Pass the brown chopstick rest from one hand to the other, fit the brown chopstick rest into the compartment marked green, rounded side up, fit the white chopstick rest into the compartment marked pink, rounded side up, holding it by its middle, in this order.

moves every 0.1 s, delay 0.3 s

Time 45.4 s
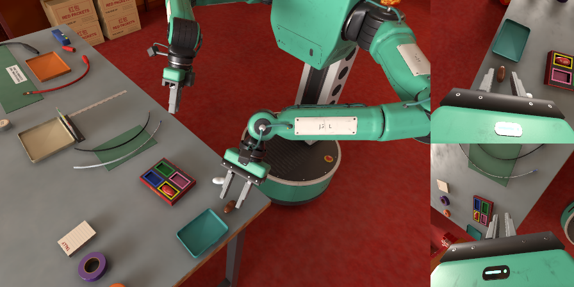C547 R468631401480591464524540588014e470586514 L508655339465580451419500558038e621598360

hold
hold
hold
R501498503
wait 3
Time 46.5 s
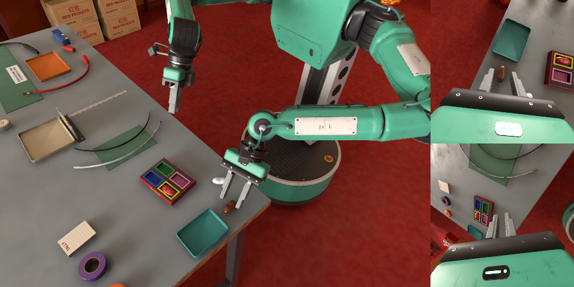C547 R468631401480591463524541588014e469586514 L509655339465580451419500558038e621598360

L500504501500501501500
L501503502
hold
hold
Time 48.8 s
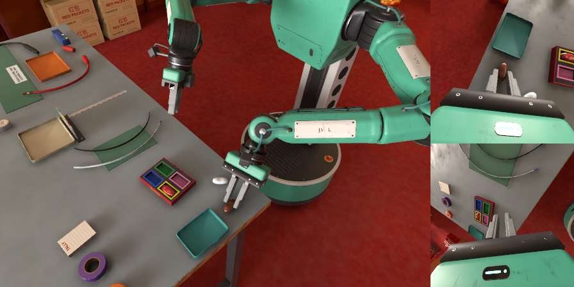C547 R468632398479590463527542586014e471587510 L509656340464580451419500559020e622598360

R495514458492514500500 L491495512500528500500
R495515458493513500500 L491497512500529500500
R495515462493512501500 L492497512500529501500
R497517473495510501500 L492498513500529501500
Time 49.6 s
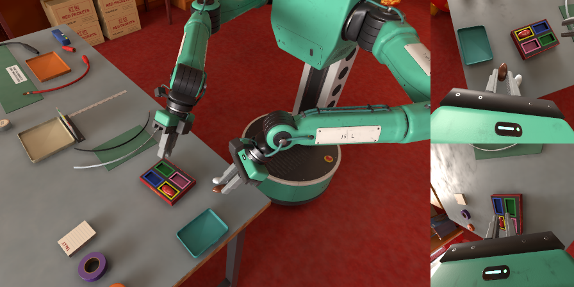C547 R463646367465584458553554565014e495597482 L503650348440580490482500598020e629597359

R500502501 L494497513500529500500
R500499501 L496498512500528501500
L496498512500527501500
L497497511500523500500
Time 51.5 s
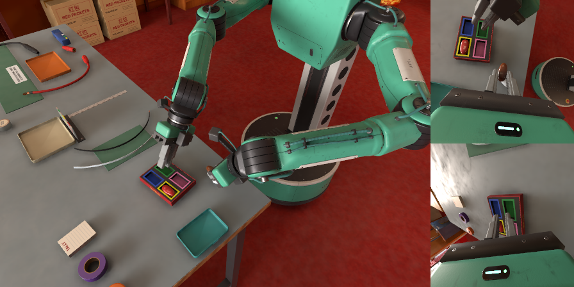C547 R463651366464583458553556564014e496599482 L498648359456579542569500572020e613603361

R502514499
R505511505
R507504514500499500500
R507500520
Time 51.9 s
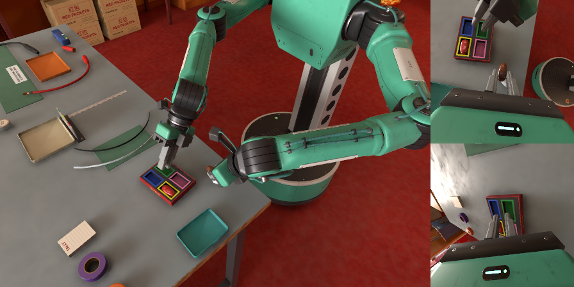C547 R463654365464583457554556563014e497601481 L498648359456579542569500572020e613603361

R506500520
R506500516
R505500512
R504500509
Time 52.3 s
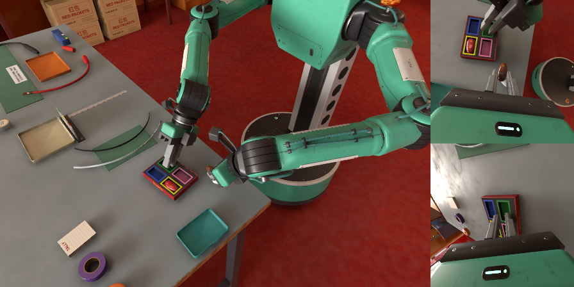C547 R466655371465583457553556564014e488601488 L498648359456579542569500572020e613603361

R502499508
R501496505
R501492502
R501487500
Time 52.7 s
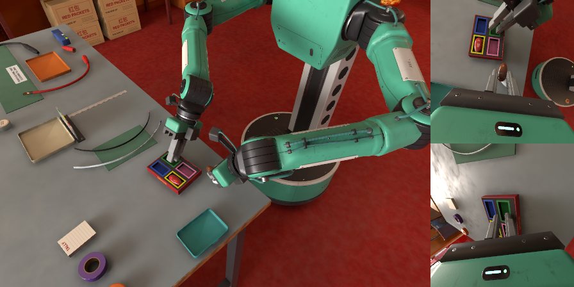C547 R468655375465583457553556564014e485600492 L498648359456579542569500572020e613603361

R500485500
R500485501
R500488501
R500493501
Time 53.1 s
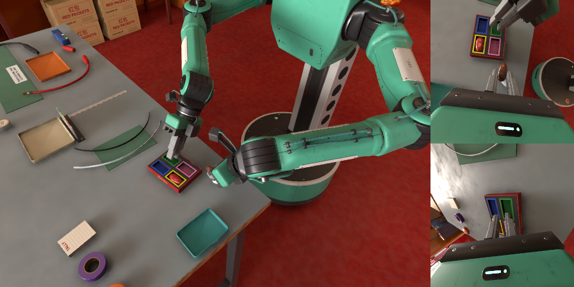C547 R468651375465583457553556564014e485597492 L498648359456579542569500572020e613603361

hold
hold
hold
hold
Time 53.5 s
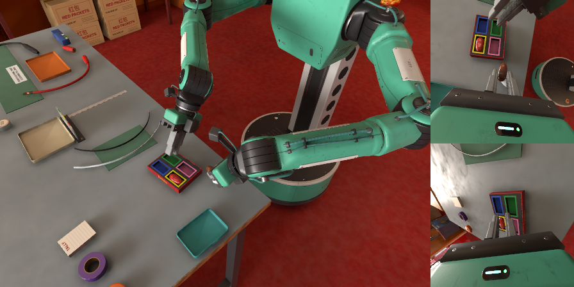C547 R468648375465583457553556564014e485596492 L498648359456579542569500572020e613603361

hold
R500499507502500497540 L494499510
R500499512504500493540 L487499519
R499498516505500491540 L482499526
R499499518506500489538 L478498530
R500499521508500487500 L475498534e476498504
R500499523509500486500 L474499536499501500500e476498506
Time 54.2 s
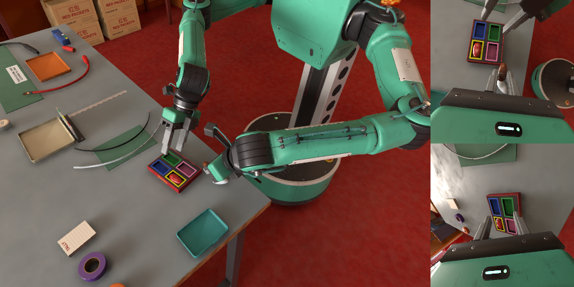C547 R468648379472588461558548566055e483596494 L493648366456579542569500572020e609604362

R500498523509500486500 L475499535e476500507
R501497522508500486500 L476499534e475499507
R501499520508500487500 L480500529
R500499518507500489500 L483498523
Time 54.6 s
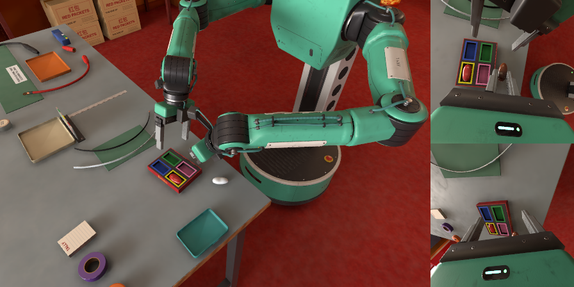C547 R468648388491596472566527571088e481596496 L482648381456580542570500572020e600603364

R501498516506500491500 L488498517
R501498514505501493500 L492498512
R500498510503500494500 L496499507
R500499508502500496500
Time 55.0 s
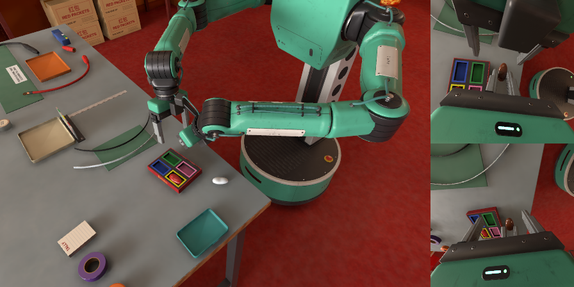C547 R468648395508598482569508572088e480598497 L475648391456580542570500572020e593603367

R500499505502500498500
hold
hold
hold
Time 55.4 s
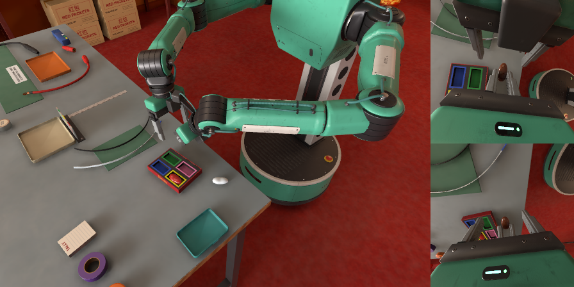C547 R468648398515598486569500572088e480598497 L474648393456580542570501572020e592603367

hold
R505501499499503500460
R510502496500506500460
R509503497500504500460
R506502498500502500471
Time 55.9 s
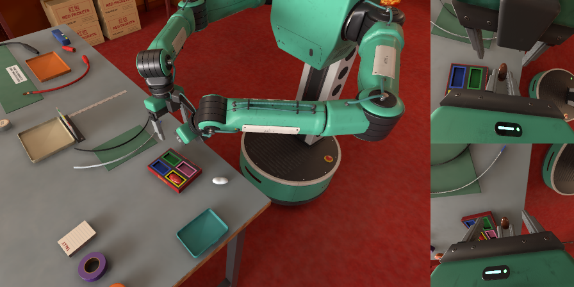C547 R469648397515598485570500571085e480598497 L474648393456580542570501572020e592603367

R503501500
hold
hold
R500498502499500500466
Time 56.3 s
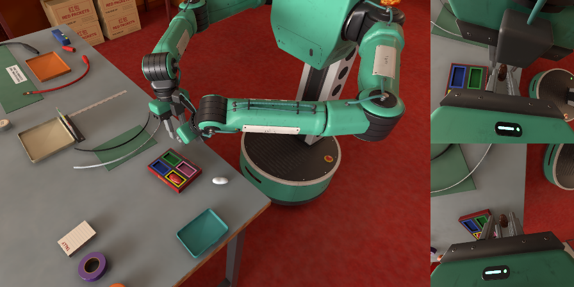C547 R471649396514598485574500568034e481599496 L474648392456580542570501572020e592603367

hold
R500499501500500500500
hold
hold
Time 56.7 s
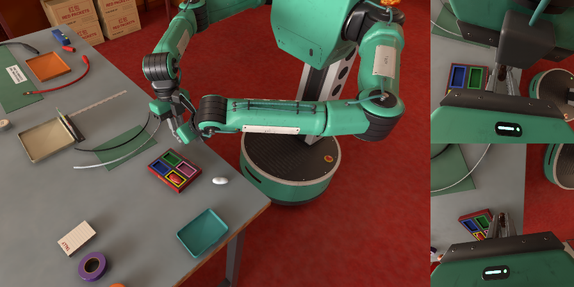C547 R471649396514598484574500568000e481599496 L474649392456580542570501572020e592603367

hold
hold
R501499502500500500540
R501500502500500500540 L500498502
R501500501500500500540
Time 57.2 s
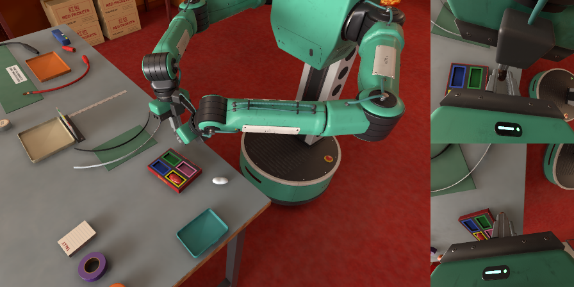C547 R471649396514598485573500568000e481599496 L474649392456580542570501572019e592603367

R500499501500500500540
R500498502499500500528
hold
R500499502500500500500
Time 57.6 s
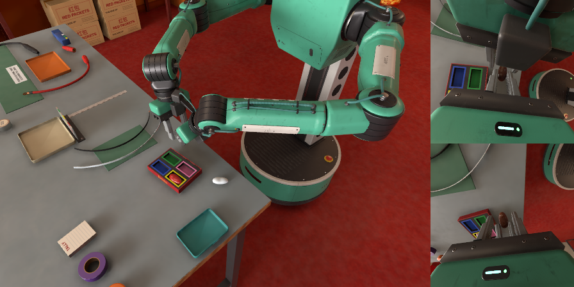C547 R472649396514598485573500568061e482599496 L474648393456580542570501572019e592603367

hold
L501499501502500502500
L501499501505500506500
L501499500508500509500
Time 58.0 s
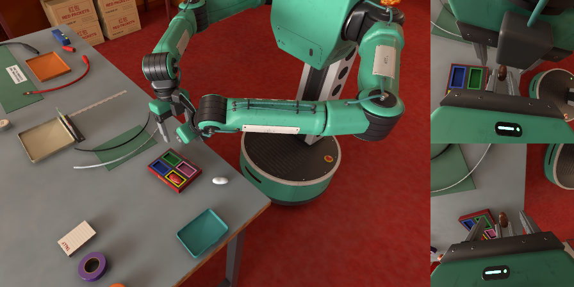C547 R471649396514598485573500568078e481599496 L474648393456580542570501572019e592603367

L501498500509500509500
L500499501507500508500
L500499501505499507500e506512500
L501499501504500504500
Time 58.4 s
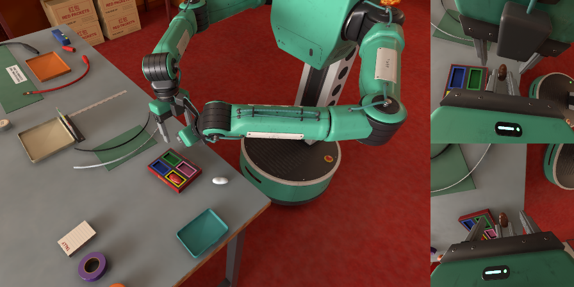C547 R471649396514598485573500568078e481599496 L474648392450571549570500572019e596609366

L501498501502500502500
L500499502
hold
hold
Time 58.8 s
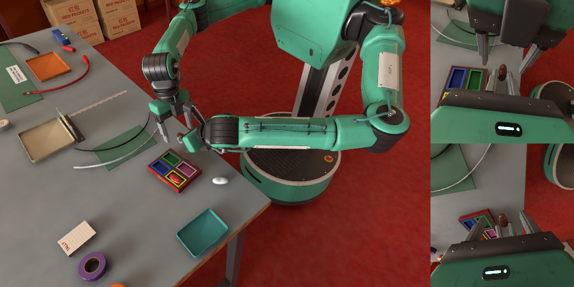C547 R471649396514598485573500568078e481599496 L474648392444563554570500572019e599613366

hold
R501501501500499500460
R502503500500498500460
R502503500500499499460
R501501501500499499479
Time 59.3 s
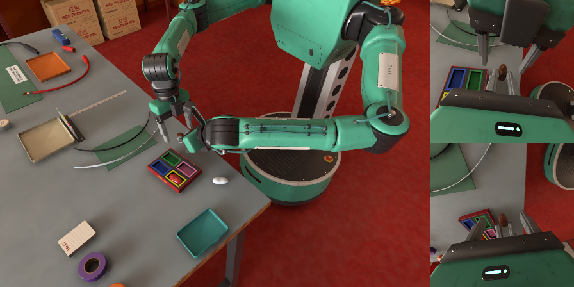C547 R471649396514598485573500568078e481599496 L474648392444563554569500572019e599613366

hold
hold
hold
hold
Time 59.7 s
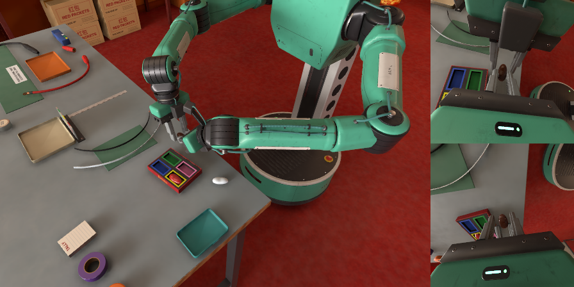C547 R472651395515598486572499570034e482600495 L474648392444563554569500572019e599612366

R500499502500500500466
hold
hold
hold
hold
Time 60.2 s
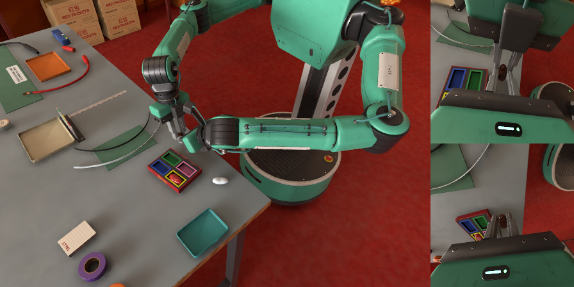C547 R472651395516598486572499570020e482600495 L474648392444563554569500572019e599612366

hold
L501499502500500500521
hold
R501499501
R501499501
L504496497
L511492491
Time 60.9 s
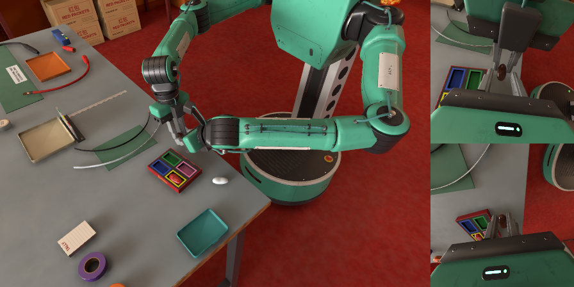C547 R472651395515598486572499570020e482600495 L474649392444563554569500572040e599613366

R499498500499500502500 L520488484499499498500
R495497498499499504500 L526487479498497495500e518485493
R492496490498498507500 L528489477496494490500
R490494479497497511500 L528492478493490484500
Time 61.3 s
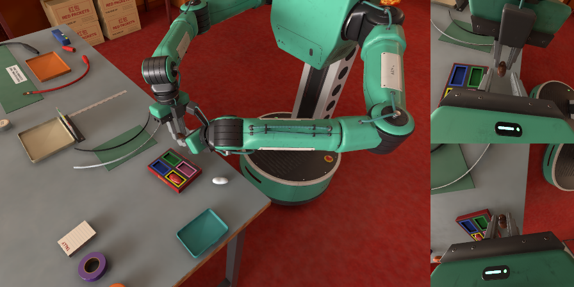C547 R472651395514598485572500570020e482600495 L479646388444564553569500573040e603611364

R490494471496496514500 L528495479492487480500
R489494468495495516500 L529496479492486478500
R491499475496496513500 L529497480492486478500e499473500
R496507490498499507500 L529496480491486478500e496474501
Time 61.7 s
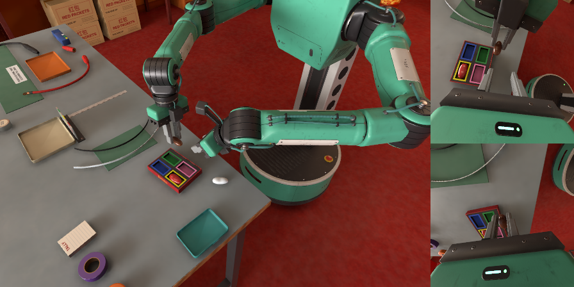C547 R467649386501598483568512573020e491597486 L490643377453579539557494582040e610600361

R499509500499500503500 L529495480491486478500e493477502
R499505503 L529495481492486478500e492480503
R501500502 L528494481492487479500
L528494482492487480500
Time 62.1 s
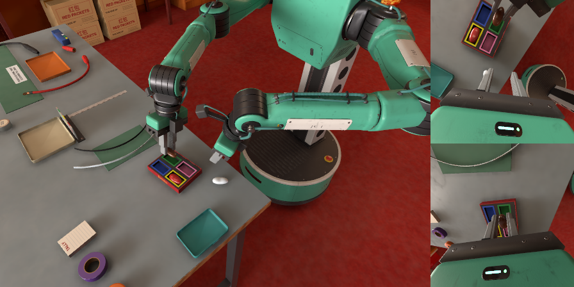C547 R464651379489597480563523574020e499597480 L503641367475595519535491593040e611589361

L525494484493489482500
L521495487494491485500
L516495491495492488500
L511497494497494491500
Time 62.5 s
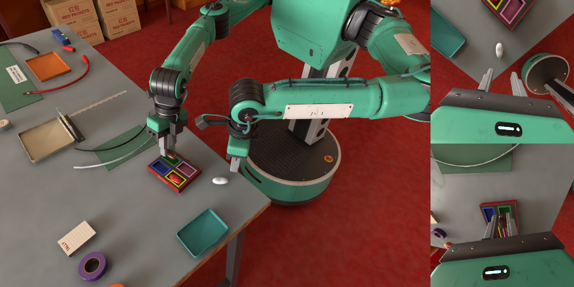C547 R464652379489597479563523574020e499597479 L515639358500600505513495599040e608582363

L507497497498497494500
hold
L501499501
hold
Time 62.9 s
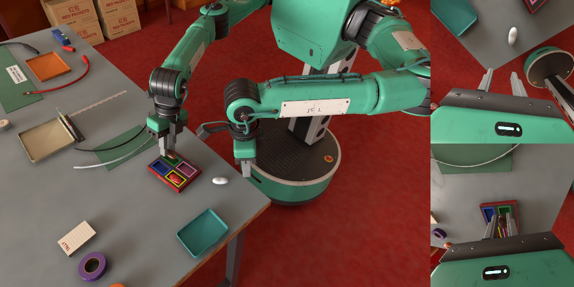C547 R464652379489597479563523574020e499597479 L520638354514599500504500600040e606580364

hold
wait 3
R501499504
hold
hold
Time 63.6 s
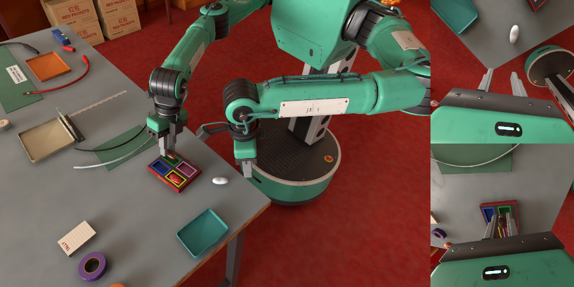C547 R464652379489597479563523574020e499597479 L520638354514599499504500600040e606580364

hold
hold
R501502503501499501500
R502505503503498502500
R502506503503498502500
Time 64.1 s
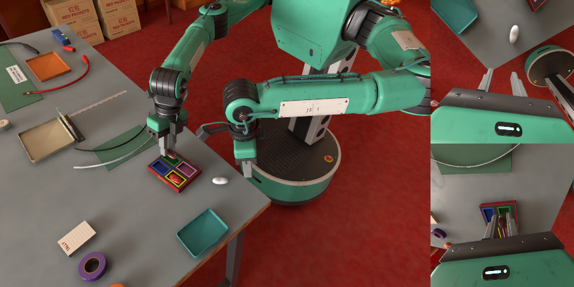C547 R464652379489597479563523574020e499597480 L520638354514599499504500600040e606580364

R502505504502498501500
R501504504501499500500
R501502504
hold
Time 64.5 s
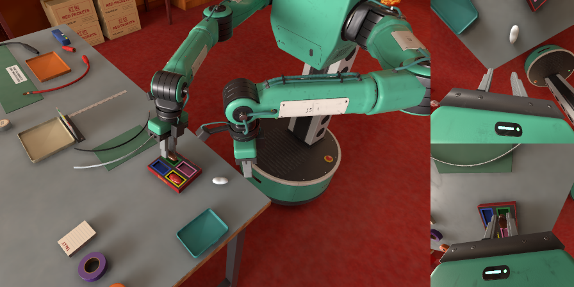C547 R464654379488598483560521577020e503598477 L520638354514599500504500600040e606580364

R501500504
hold
hold
hold
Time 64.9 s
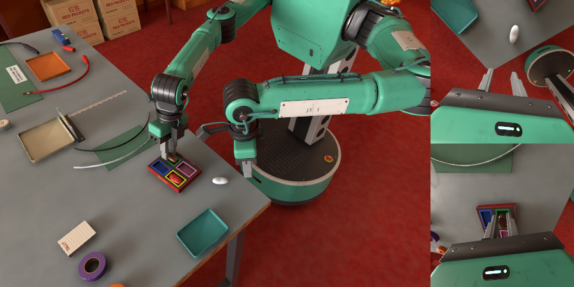C547 R464655379488598483560520577020e505599476 L520638354514599499504500600040e606580364

hold
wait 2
R502498505
hold
hold
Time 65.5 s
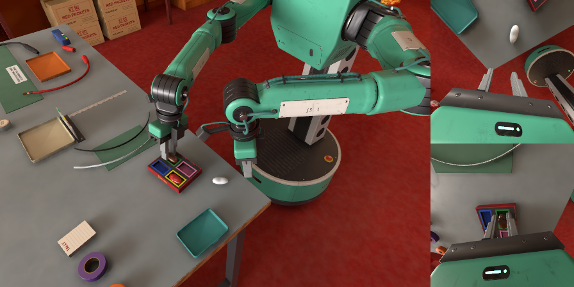C547 R464656379488598483560520577020e505599476 L520638354514599499504500600040e606580364

hold
hold
R500499504
hold
hold
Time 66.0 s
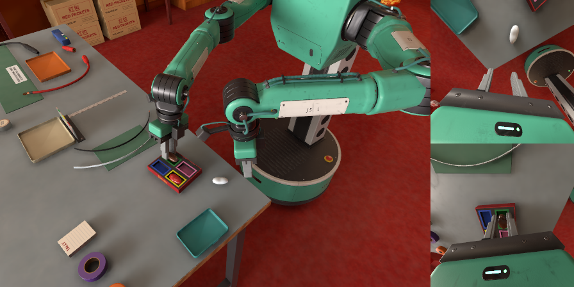C547 R464656379488598483560520577020e503599477 L520638354514599499504500600040e606580364

hold
R501498504500500500510
R501498504500500500507
hold
hold
